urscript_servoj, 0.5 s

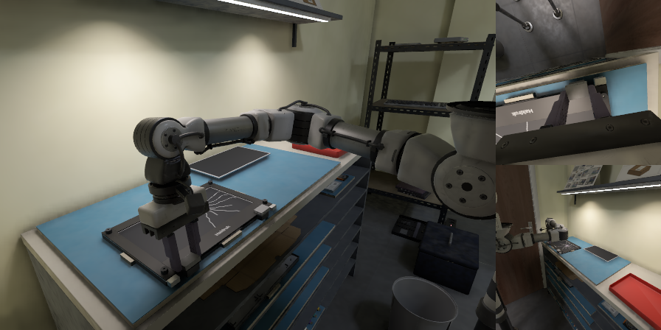R joints 25 93 -84 103 -79 96 -94, 656 230 40, -12 1 -99, 11 99 0, 35. Torso joints 581. Base. Camera 337 512 376, 50 -79 -36, -85 -53 -2
servoj([0.4286, 1.6256, -1.4593, 1.8061, -1.3722, 1.6793, -1.6388])
rq_move(174)
set_torso([0.581])
set_base([0.000, 0.000, 0.0000])

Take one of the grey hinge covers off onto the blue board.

servoj([0.4150, 1.6105, -1.4502, 1.7406, -1.3093, 1.7132, -1.6786])
rq_move(255)
